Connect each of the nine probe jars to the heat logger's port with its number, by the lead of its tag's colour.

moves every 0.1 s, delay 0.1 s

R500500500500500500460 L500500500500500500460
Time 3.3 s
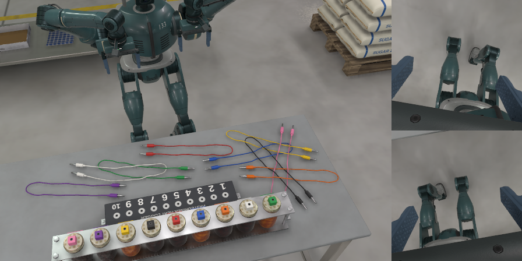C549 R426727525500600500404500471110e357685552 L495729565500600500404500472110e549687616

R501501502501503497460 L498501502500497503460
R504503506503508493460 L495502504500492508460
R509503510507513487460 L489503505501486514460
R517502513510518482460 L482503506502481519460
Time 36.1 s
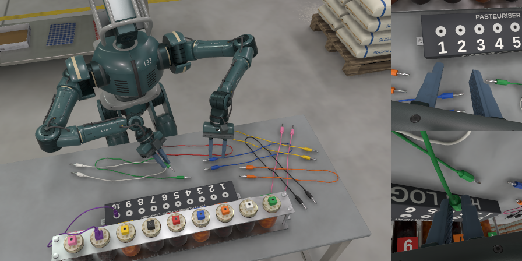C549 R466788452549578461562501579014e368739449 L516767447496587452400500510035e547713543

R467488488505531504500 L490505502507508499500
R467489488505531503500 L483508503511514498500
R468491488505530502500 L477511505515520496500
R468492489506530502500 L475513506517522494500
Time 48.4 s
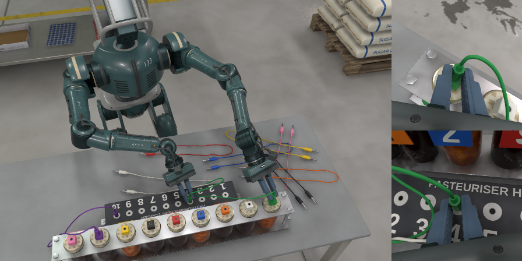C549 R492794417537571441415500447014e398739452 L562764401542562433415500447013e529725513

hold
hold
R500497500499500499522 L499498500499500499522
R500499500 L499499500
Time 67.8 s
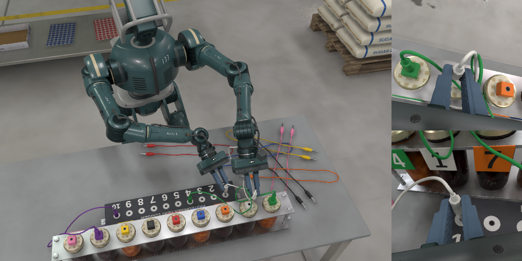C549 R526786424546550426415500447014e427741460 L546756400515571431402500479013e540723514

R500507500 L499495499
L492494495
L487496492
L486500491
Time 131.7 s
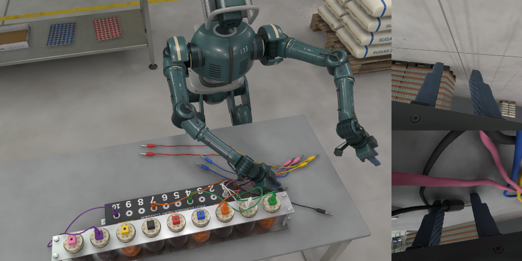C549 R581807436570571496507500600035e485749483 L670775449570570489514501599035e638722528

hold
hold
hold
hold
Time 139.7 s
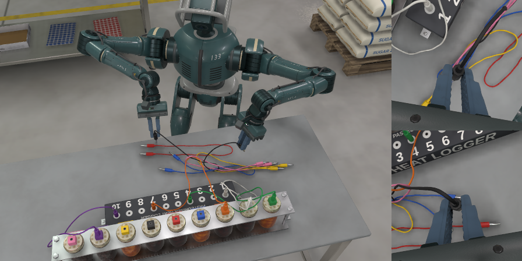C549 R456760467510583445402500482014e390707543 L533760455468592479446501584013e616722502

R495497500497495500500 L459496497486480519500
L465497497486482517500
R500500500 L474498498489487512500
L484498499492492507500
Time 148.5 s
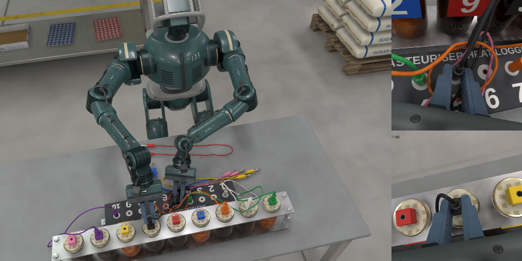C549 R461764380513580442402500479014e412720473 L480793415490570429401500514013e545739495

R499512500503500501500 L501513499504499499500
R499505499502500500500 L501506499503499499500
R499500500501500500500 L501501499502500500500
R499496500 L501498499501500500500
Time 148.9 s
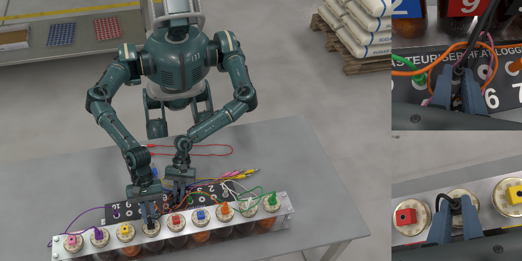C549 R461764380513581442402500479014e411720474 L480793415490571430401500514013e546738495

L501497499
hold
R499495500
hold
R499496500499500500522 L501497499499500500523
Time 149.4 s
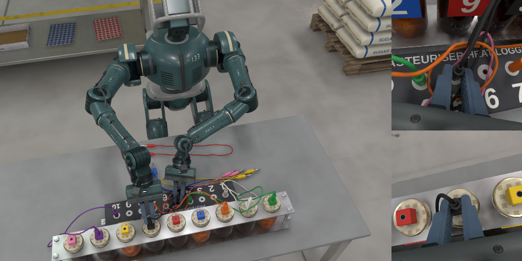C549 R461764380513581443402500479014e411720474 L480793415490571430401500514013e546738495

R499497500 L501498499
R500500501 L501500500
L500503500
R500501500 L500501501
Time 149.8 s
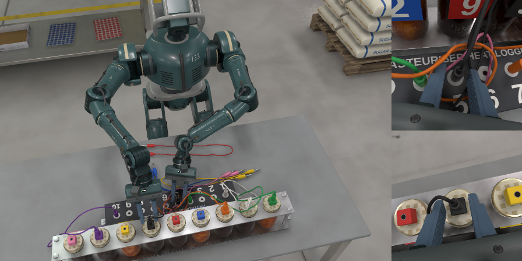C549 R461764380513581442402500479035e410719474 L480792415490570430401500514036e546738495

R500493503 L500493504
R499484506 L501485508
R498475512500501500500 L503476515501500500500e511481503
R498471516501502501500 L505469520502501499500e514474505
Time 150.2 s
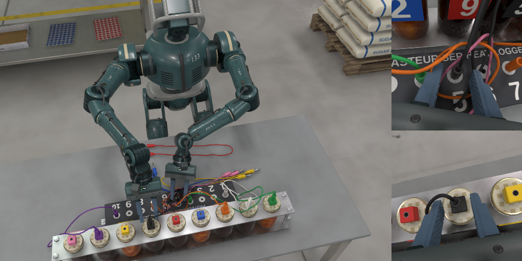C549 R460759382513581442402500479036e408716475 L480788417490571430401500514036e549734496

R499474520503505501500 L511466523506505498500
R502483523507509501500e505482506 L518468523511509498500
R507495524512515501500 L527472522517513496500
R511505526515520500500 L533476522521517493500
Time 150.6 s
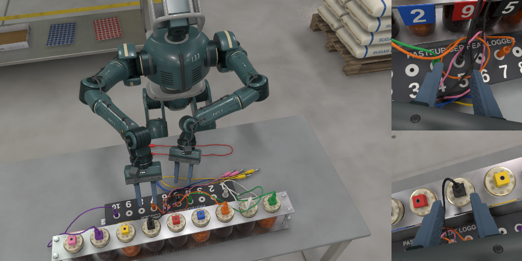C549 R460749391505585447401500490036e411708478 L486774427486579440403501524036e560723500

R513511526516523499500 L536482522522520492500
R514512527517524498500 L537488522522520491500
R515512528518523496500 L539493523521520489500
R515512528517523494500 L539499522520520487500
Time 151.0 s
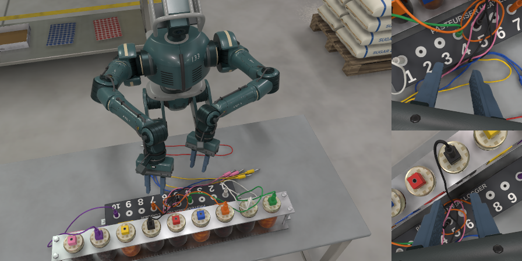C549 R466753402493594467402500520036e420709477 L500767436484594469412501548036e565721503

R515511528515523493500 L539505521519520485500
R516511528515523492500e508504499 L540510521519520483500e496497499
R518510527515523490500 L542516521517520482500e498500499
R518509527514523489500 L543521520515520481500e500502499
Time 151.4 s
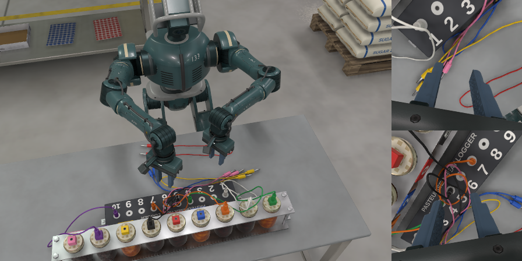C549 R474758416498600497418501557036e426712475 L520769447505600503434501575036e566720503

R518509526512523488500 L543527519514519480500
R519509525511523487500 L540530517512518480500
R520509525510524485500 L535534515509516482500
R520508524509524484500 L527533511506513486500
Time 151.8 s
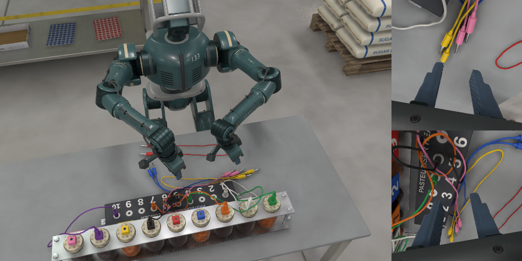C549 R481762426516598511440501580036e420714475 L536779454532593515456501590036e567723503

R519508522507522484500 L516525506503507492500
R517507519506520486500e471504504 L507516502501503496500
R513504515504516489500 L502508500
R508502510502510492500
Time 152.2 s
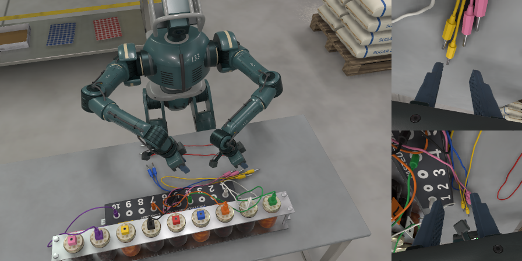C549 R489765436542590512470501596036e406717475 L545790457547587516468501595036e569727503

R504502504501505496500
hold
hold
hold
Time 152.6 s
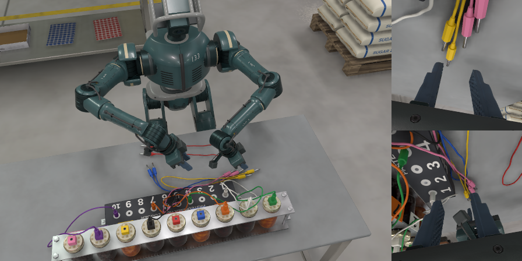C549 R491766439549587509481501598036e402718476 L545791457548587515468501595036e568728503

hold
hold
L514513501500501500487
L528524502501502500500
L529526503501502500500e516508508
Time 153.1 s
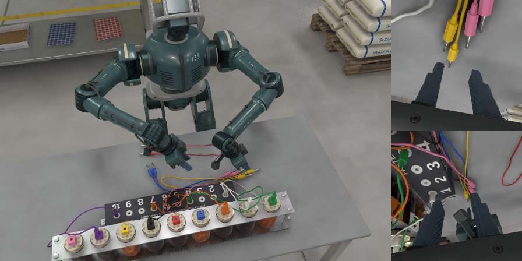C549 R491766439549587509480501598036e402718476 L549795457548587515469501595030e570729503

L522522502500502500500
L511518501
L503515501
L499509503
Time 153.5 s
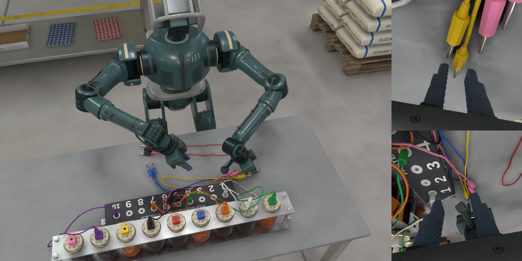C549 R491766439549587509480501598036e402718476 L557804458548587515471500596023e575732506

L497503506
L496501508
L495500507
L491500502
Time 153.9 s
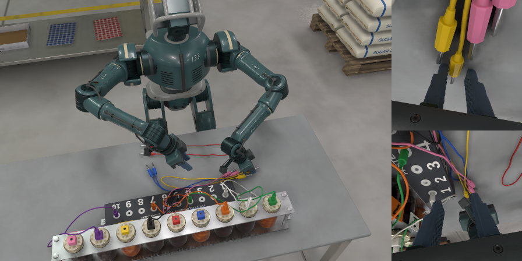C549 R491766439549587509480501598036e402718476 L555806461548587514471500596023e576734506

L489501499
L492503498
L497504499
L500503500
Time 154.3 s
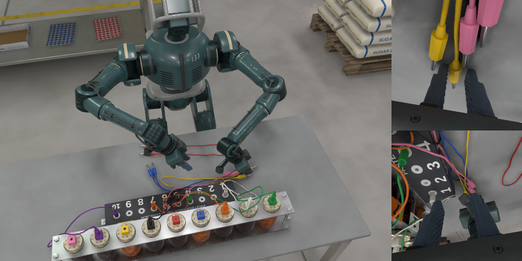C549 R491766439549587509480501598036e402718476 L552806461548586515471500596023e574734505

R500500500
hold
hold
L500503500500501501477
hold
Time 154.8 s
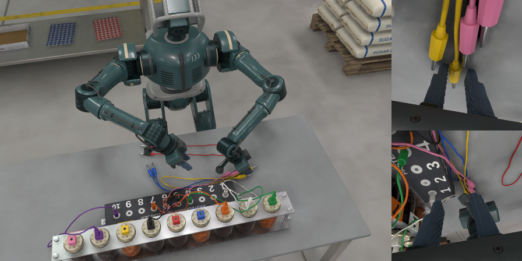C549 R491766439549587509480501598036e402718476 L552806461548586515471500596023e574734505

hold
hold
hold
hold
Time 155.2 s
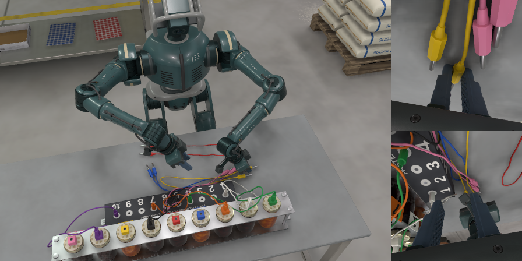C549 R491766439549587509480501598036e402718476 L552806461548587515471499596014e574734505

R500501500501500500500 L501497498
L500490499499499500500
L496482504498495502500
R502499501 L492479509498490504500e506489505
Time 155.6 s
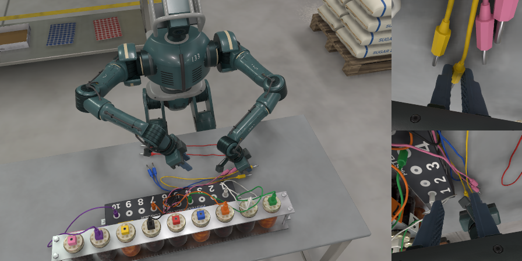C549 R491766439549587510480500598036e402718476 L551803461547587514470500595013e574733505

R510499502 L488484514497483507500e509491507
R519500503500501500500 L483491519496478509500e513497509
R533502506500502500500 L481494521494475510500e516501511
R545507509500502500500 L480496520493474510500e517500513
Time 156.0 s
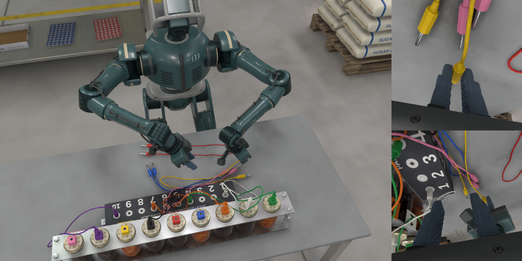C549 R498766440549587509481500598036e405717475 L545797468532593520445501583013e579730508

R552515510500503500500 L480497520492474509500e517499514
R552522510500503500500 L480496520491474509500
R549529510500503500500 L480495519490473508500
R545534509e540515499 L481496518490473507500
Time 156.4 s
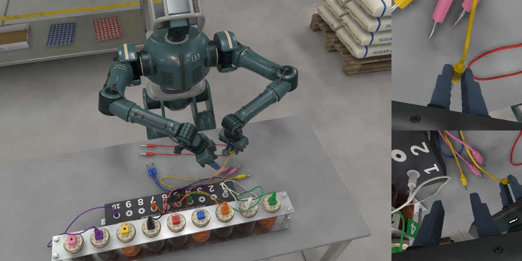C549 R523776445549587508486499599036e427721473 L535795478509599514413501550013e588730517

R535536506500502499500e533516500 L482496517490475505500
R525535504 L484496516491477504500
R514526502 L488497512493483503500
R506516501 L492498507495489501500
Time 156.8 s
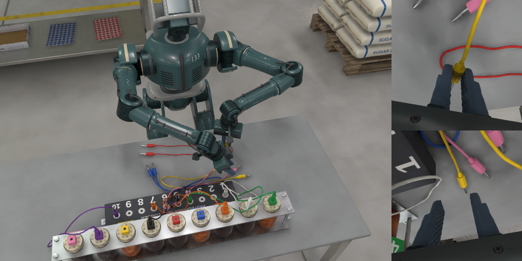C549 R535790448550587507487499599036e439728473 L528794485500600502402500519013e593729521

R502508500 L496498503498494500500
L499499501
R499500500
hold
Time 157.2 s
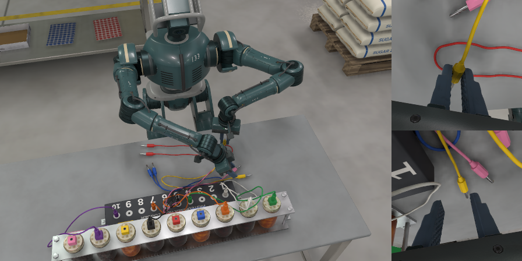C549 R535792448550586507487500599036e439729473 L527793486500600500401500514013e593729522

R500500500
R509508503500498500500
R519517508499496500500
R522524510499495500500
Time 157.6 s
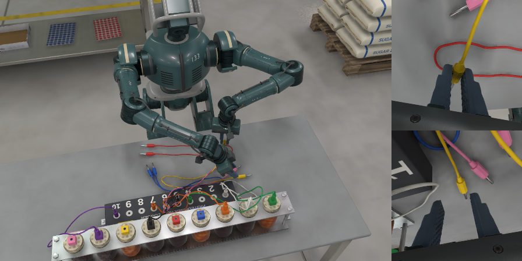C549 R539795449550587508484500599036e443732473 L527793486500600500401500514013e593729522

R518526508500496500500
R510522504500498500500
R503517501500499500500
R500512499
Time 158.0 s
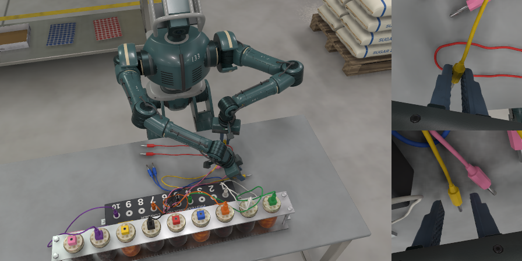C549 R544805452549587510480500598036e450740475 L527793486500600500401500514013e593729521

R500508500
R500505501
hold
R500502500
hold
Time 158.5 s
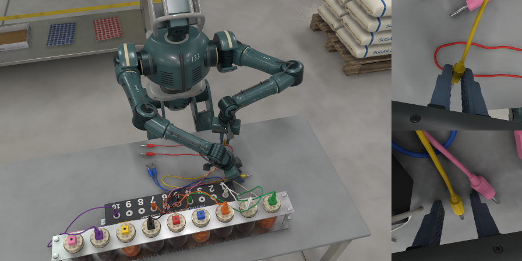C549 R544807451549586510480500598036e450741475 L527793486500600500401500514013e593729522

R500502500500500501464
hold
hold
hold
hold
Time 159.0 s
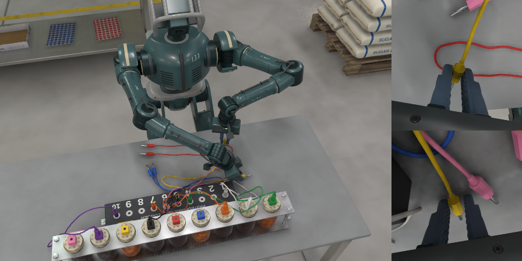C549 R544807452549587510480499598015e450741475 L527793486500600500401500514013e593729522

hold
hold
hold
R500495499499500500500e499493499 L499497496497500501500
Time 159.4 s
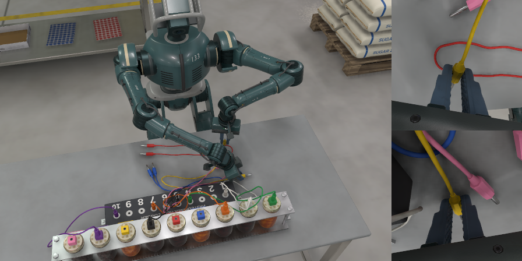C549 R544807452549587510480500598014e450741475 L527793486500600500401500514013e593729522

R498487499499499500500e498487499 L497494491495500501500
R489477500499497503500 L494489486492500501500
R478470500498494506500 L491486482489500502500
R464469498497489510500 L490485479487500502500
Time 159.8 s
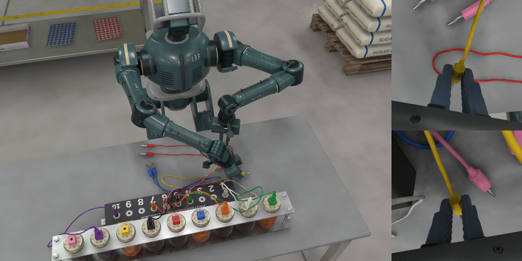C549 R542802451547588510478501598014e448736475 L526790482499600492401500514013e593728521

R453472496496485514500 L490484477486500502500
R447474493495484516500e480472500 L490485476486500502500e496492498
R444474490493483516500e481471501 L490486476486500502500
R443475487492483516500e479473503 L490488477486500502500
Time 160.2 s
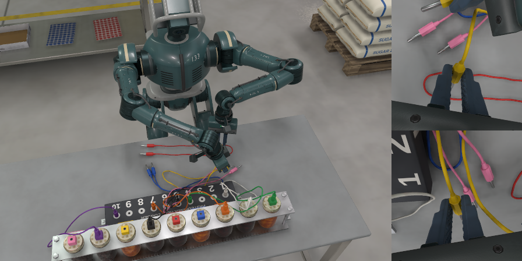C549 R520787449524596510456502590014e437721474 L521783471496595470401500514013e591724520

R444476484491483516500e479475504 L490489477486500502500
R444476480489482516500e478476505 L490490476486500502500
R445476477488481515500e477478506 L490492477486500502500
R446477474487481514500e476480507 L491494477486500502500
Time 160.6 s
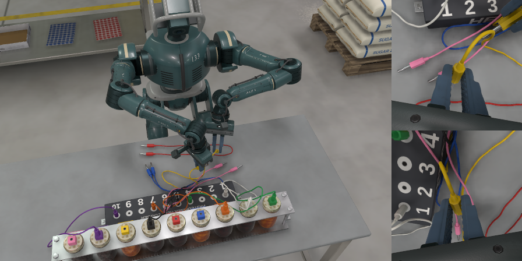C549 R495776441500600498433502574014e427710476 L516778460493587450401500514013e589724518

R448476470486481514500e475481509 L491495477485500502500
R451476467484481513500e473482510 L490496477485500502500
R454476466483481511500e470485510 L490497477486500502500
R458477465482480510500e468488510 L490498477486500502500
